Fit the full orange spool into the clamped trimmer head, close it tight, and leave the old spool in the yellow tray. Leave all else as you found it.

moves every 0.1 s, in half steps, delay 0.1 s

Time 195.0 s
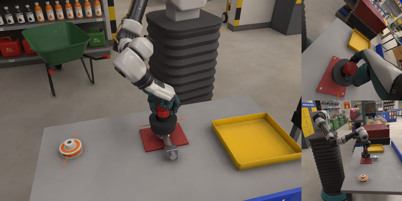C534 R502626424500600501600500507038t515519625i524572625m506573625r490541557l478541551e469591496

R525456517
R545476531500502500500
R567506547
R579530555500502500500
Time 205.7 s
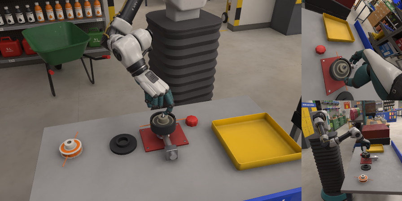C534 R500623423500600500584500446053t515513624i524581626m506581625r490540566l479539560e457595509

R515538505
R506532503
R502524502
R502516502
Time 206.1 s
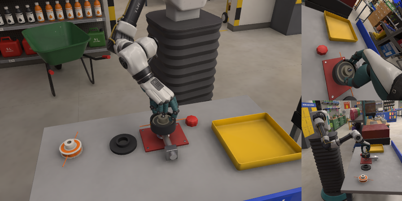C534 R502631424500600500584500446053t515513624i524581626m506581625r490540566l479539560e461598510

hold
R502500502
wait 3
Rt500505500i500495500m500495500
R502498500
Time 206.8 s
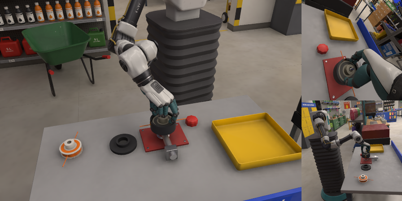C534 R502632424500600500584500446053t515513624i524581626m506581625r490540566l479539560e462599511

Rt500505500i500495500m500495500
Rt500504500i500495500m500495500
Ri500494500m500495500
Rt500503500i500494500m500495500
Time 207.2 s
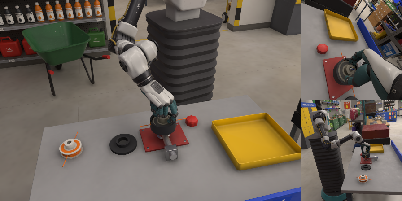C534 R502632424500600500584500446040t515519624i524574626m506574625r490540566l479539560e462599511

Rt500503500i500494500m500495500
Rt500503500i500494500m500495500
Rt500504500i500494500m500495500
Ri500494500m500495500
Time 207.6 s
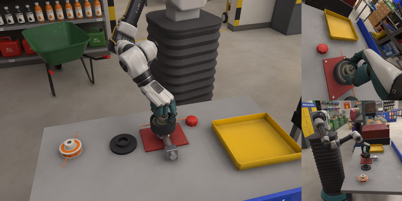C534 R502632424500600500584500446030t515522624i524566626m506568625r490540566l479539560e462599511

Rt500499500i500499499m500495500
Rt500505499i500496499m500498499
Rt501516496i499492497m500494497r500500497l500500498
Rt502523494i498488497m500491496l501500497
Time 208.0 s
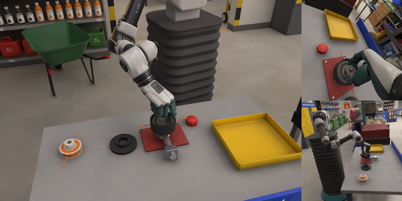C534 R502632424500600500584500446026t515523624i524564625m506565625r490540565l479539559e462599511

Rt501518496i498491497m500493497r500500497
R502500502t501518496i498490497m499491497r500500497l501501497
Rr500500497
R502502502t502519495r500500497l500500498
Rt502521494i498488496m500490496r500500497l500500498
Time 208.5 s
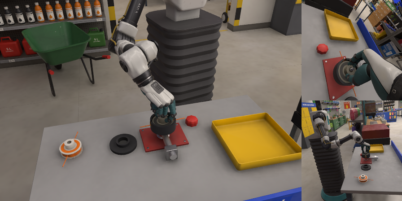C534 R502632424500600500584500446025t515524624i524564625m506565625r490540560l479540555e462599511

R500502502t503524493i498487496m500489495l500500498
Rm500488495r500501497l500501498
Rt503524493l500501498
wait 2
Rr499501499l500501499
hold
R500490502
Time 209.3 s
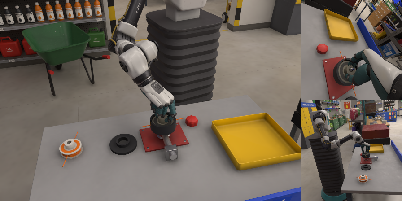C534 R502632424500600500584499446024t515525624i524563625m506565625r490542556l478542551e462599511

R500470502r500502499
R502442502
R502416502
R510414502
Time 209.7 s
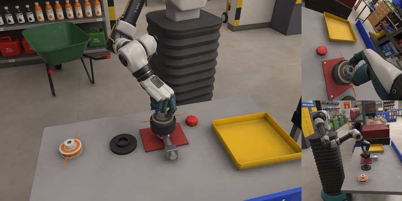C534 R502623424500600500584500446024t515525624i524563625m506565625r490543555l478542551e459596508

R527428499
R554458496
R583488489
R600512486
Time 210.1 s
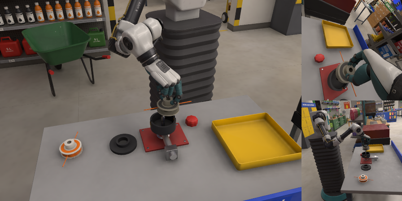C534 R512614422501600500584500446024t515525624i524563625m506565625r490543555l478542551e470598503

R606522487
R604524489
R602524488
R602526488
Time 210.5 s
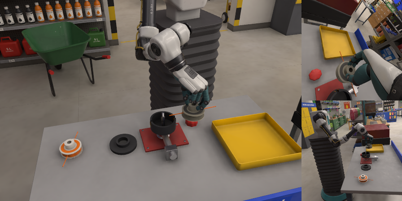C534 R533619419500600501584500446024t515525624i524563625m506565625r490543555l478542551e497602501

R602526488
R604526489
R604524489
R603524491
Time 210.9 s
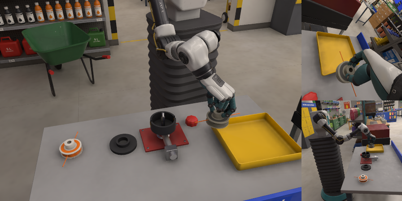C534 R554625416500600501584500446024t515525624i524563625m506565625r490543555l478542551e517599501

R600524490
R591522491
R583520491
R572524493
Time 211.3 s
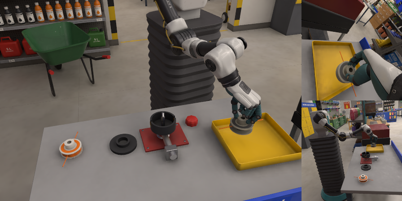C534 R573631414500600501584500446024t515525624i524563625m506565625r490543555l478542551e530593500

R560530495
R541538497
R525540498
R510540502
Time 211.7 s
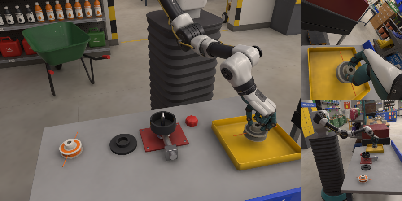C534 R583639413500600501584500446024t515525624i524563625m506565625r490543555l478542551e535588498

R504532501
R500526502
R500518502
R501510504
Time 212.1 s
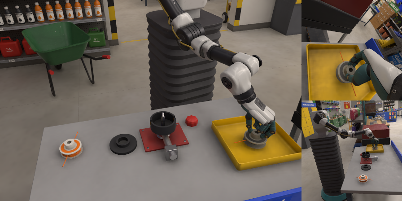C534 R583645413500600500584500446024t515525624i524563625m506565625r490543555l478542551e534588498

hold
R501502504
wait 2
R499498504t501513497i499494498m500494498
R499494504t499500500i500499500m500499500
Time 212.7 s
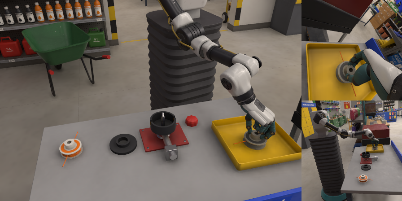C534 R583645412500600500584500446025t515524624i524563625m506565625r490543555l478542551e534588497

Rt500498500i500502500m500502500
R501490504t500496500i500504500m500504500
R501472504500504500500t500491500i500514500m500512500r500499502l500499501
R499450504500510500500t500489500i500515500m500513500r500498506l501497503
